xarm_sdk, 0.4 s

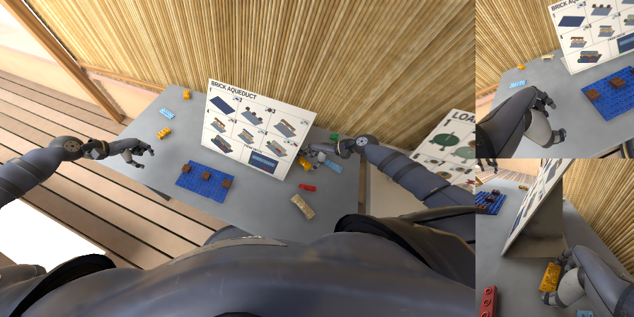R 412 -357 762, -19 34 -92, 87 50 0, 39, tips 15 9 124, 15 82 125, 6 45 63, -10 43 56, -22 41 51. L 478 309 833, -16 -28 -95, -86 52 -1, 28, tips 15 -17 124, 15 -77 125, 6 -43 74, -9 -40 66, -21 -39 60. Base. Head -8 60. Camera 117 -9 1384, 50 -7 -87, -14 -99 0
right.set_servo_cartesian([412.4, -357.0, 762.3, -179.9, -22.9, 119.7])
right.set_gripper_position(347)
right.move_thumb(14.9, 9.1, 124.4)
right.move_index(15.1, 82.0, 125.5)
right.move_middle(6.5, 44.6, 62.9)
right.move_ring(-9.8, 43.1, 55.8)
right.move_little(-21.8, 41.5, 51.3)
left.set_servo_cartesian([478.3, 309.2, 832.6, -179.7, -18.9, -121.2])
left.set_gripper_position(250)
left.move_thumb(14.9, -17.0, 124.2)
left.move_index(15.0, -76.9, 125.0)
left.move_middle(6.4, -43.4, 73.8)
left.move_ring(-9.5, -40.0, 66.3)
left.move_little(-21.3, -39.1, 59.7)
base.move(0.0, 0.0, 0.0)
head.move(-8.0, 60.0)

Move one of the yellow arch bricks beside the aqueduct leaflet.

right.set_servo_cartesian([412.4, -357.1, 762.3, -179.9, -22.9, 119.7])
right.set_gripper_position(401)
right.move_thumb(15.0, 4.4, 124.3)
right.move_index(15.2, 85.6, 125.4)
right.move_middle(6.5, 44.6, 62.8)
right.move_ring(-9.9, 43.3, 55.6)
right.move_little(-21.4, 41.5, 51.4)
left.set_servo_cartesian([477.9, 309.4, 832.9, -179.6, -18.9, -121.2])
left.set_gripper_position(251)
left.move_thumb(14.7, -16.8, 124.2)
left.move_index(15.0, -77.0, 125.0)
left.move_middle(6.4, -43.4, 73.9)
left.move_ring(-9.5, -40.1, 66.5)
left.move_little(-20.7, -39.0, 59.3)
base.move(0.0, -0.1, 0.0)
head.move(-8.0, 59.9)
